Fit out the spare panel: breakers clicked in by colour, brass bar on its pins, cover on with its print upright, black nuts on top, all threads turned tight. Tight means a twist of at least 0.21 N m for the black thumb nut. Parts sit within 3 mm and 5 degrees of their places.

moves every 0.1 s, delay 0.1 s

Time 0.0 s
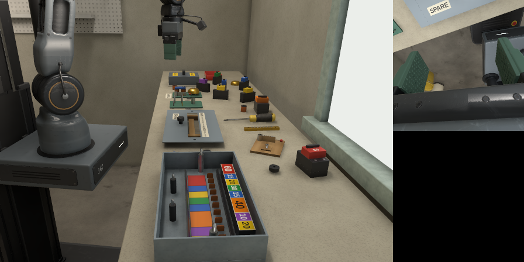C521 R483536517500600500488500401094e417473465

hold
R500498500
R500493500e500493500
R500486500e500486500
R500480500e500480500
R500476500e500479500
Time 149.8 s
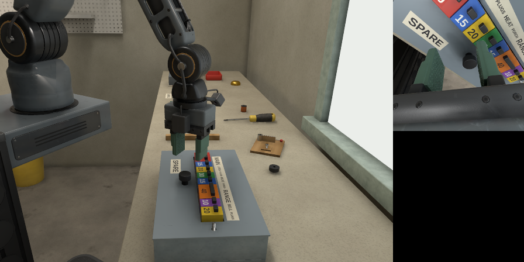C521 R499573405500600499581500441046e454453422

R506500524501535500500
R505500524500535500500
R505500524500535500500
R505500524500535500500
R505500523500535500500
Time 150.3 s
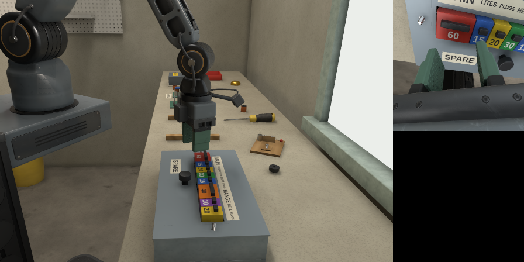C521 R502573418500600500530500405046e455453429

R505500524500534500500
R506500524501534500500
R506500524501535499500
R505500524500535499500
R505500524500535500500
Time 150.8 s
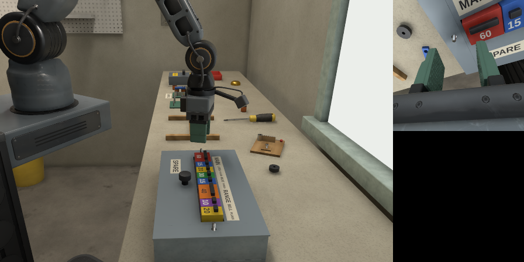C521 R505573430500600500468500405046e457453435

R505500524500535500500
R505500523500535500500
R505500524501535500500
R505500524501535500500
R505500523500535500500
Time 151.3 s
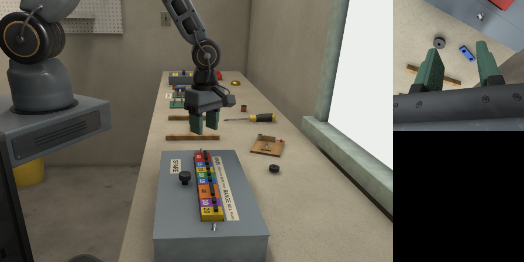C521 R508573443500600500418500443046e458454441

R505502522500532500500
R505508520500529500500
R503523513500520500500
R502536507500510499500
R500536502
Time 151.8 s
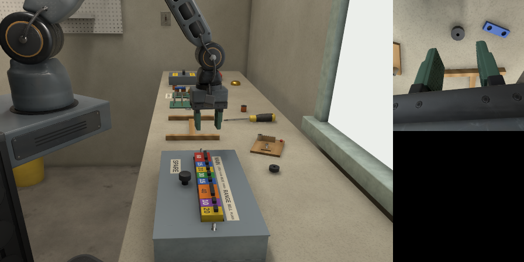C521 R510579452500600499401500488046e464461446

R500525501501501500500
R500512500
R500504500500500500500
hold
hold
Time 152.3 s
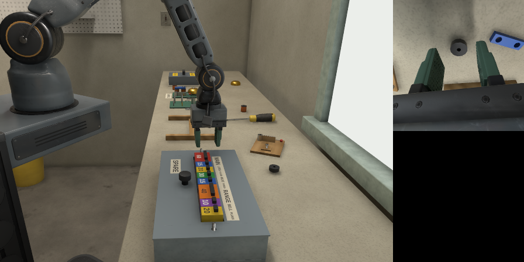C521 R511589453500600500401500489046e468465447

R500504500500501500500
R500509500500502500500
R500518500500504500500
R501523500500506500460
R501520500500505500460
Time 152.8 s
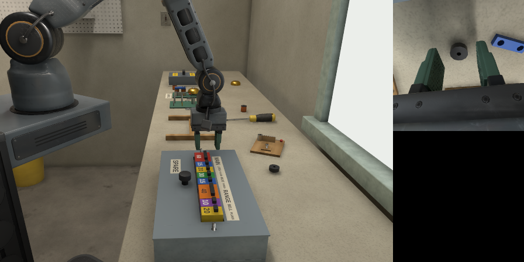C521 R511594453500600500400500493046e471470448

R500513500500503500460
R500506500500501499460
R500502500500501500466
R500500500500500500500
hold
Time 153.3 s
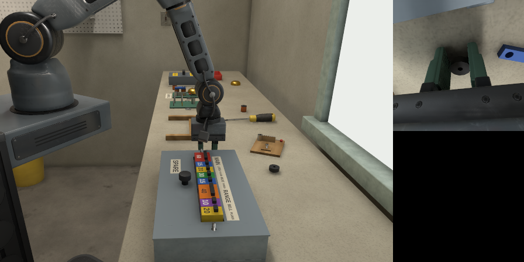C521 R511599453500600500400500498026e473473448

hold
hold
hold
R500491500
R500479500
R500463500
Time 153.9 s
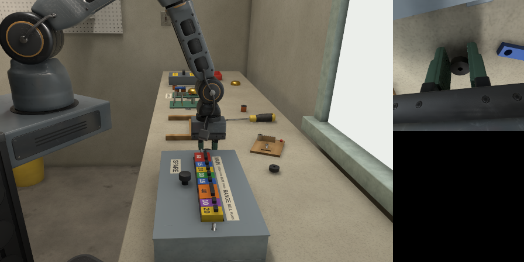C521 R511595453500600500400500497025e471470447

R500451498
R500449492
R499455483500498500500
R500473466500496501500
R501489449500494501500
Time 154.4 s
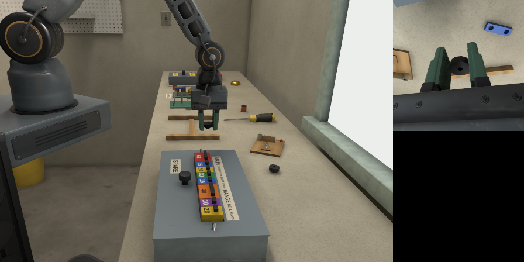C521 R511573445500600500400500494025e459455442

R502499438500493500500
R501500435500492500500
R500500435499492500500
R501500435499492500500
R501501434499492500500
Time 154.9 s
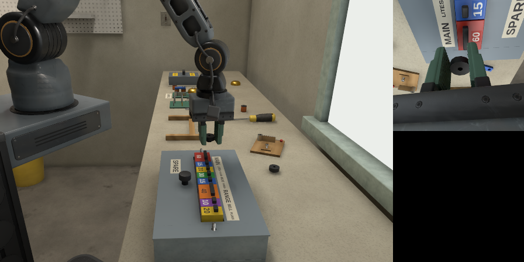C521 R511572412500600501402500481025e458456425

R501501434499492500500
R501501434499492500500
R501500434499492500500
R501500434500492500500
R501501435500492500500
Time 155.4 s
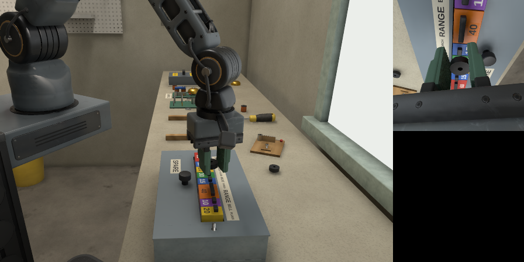C521 R511572378500600501406500467025e458462408

R501504437499493500500
R501506443499493500500
R501507460499495500500
R501507477
R501505491499499500500
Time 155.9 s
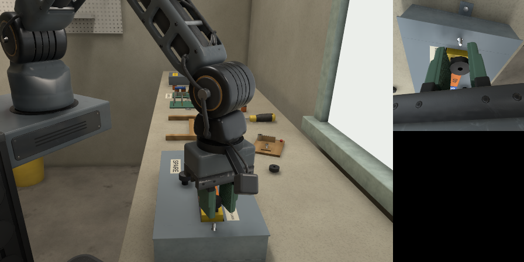C521 R510575353500600500409500458025e459473396

hold
R500500500
hold
hold
R500503500
R501506501
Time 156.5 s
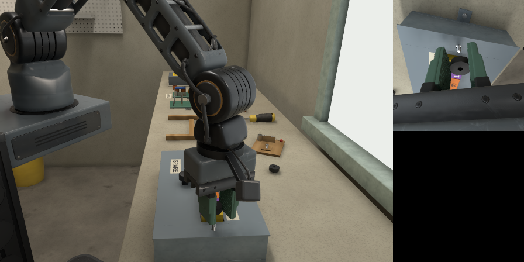C521 R511576353500600500410500457025e459473396

R501509501
R501510501
R500510500
R500508500
R500506500
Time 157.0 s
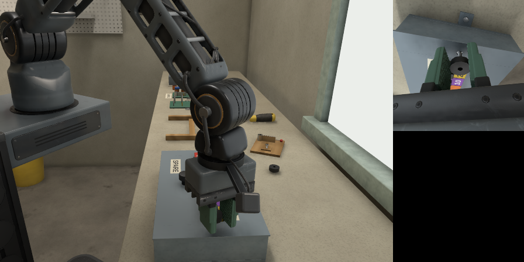C521 R511580353500600500410500457025e460476395

R500505500
hold
hold
hold
R500502500500504500500
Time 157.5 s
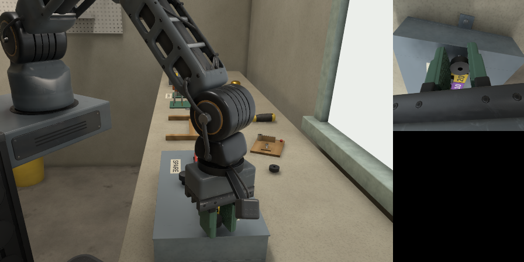C521 R511582353500600500410500457025e460477394

R499504500500509500500
R498504500500517500500
R497502499500524500500
R497501500500523500500
R498501500500518500510
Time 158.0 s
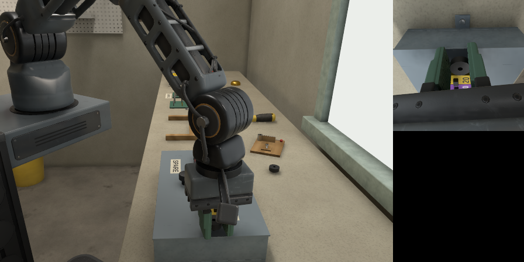C521 R510583353500600500401500487025e460477394

R499501500500510500504
R499501500500504500500
hold
hold
hold
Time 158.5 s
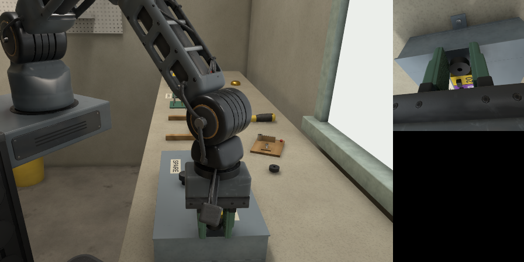C521 R509583353500600500400500496029e460477394

R500499500501500500500
R500499499506500500500
R501498497511500500500
R500498496514500501500
R501498497515499501500
R502499499513499500500
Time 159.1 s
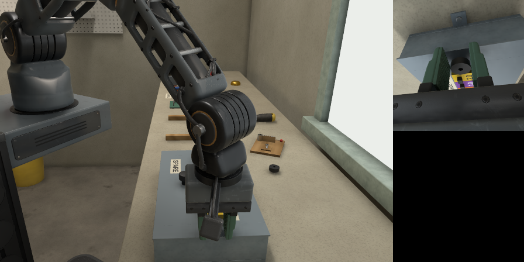C521 R510582351499599516400500496029e460483389

R504500501509500500500
R502500509
R501500517
R501500523
R501500522
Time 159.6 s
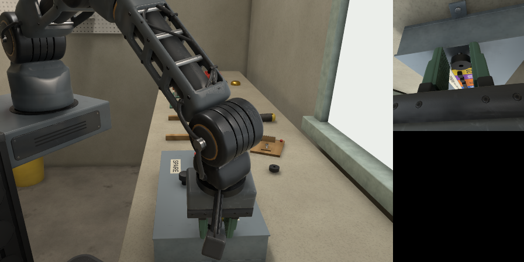C521 R510582355499596526400500496030e460483389

R497500514
R494500506
R494501496
R497502485
R498501478
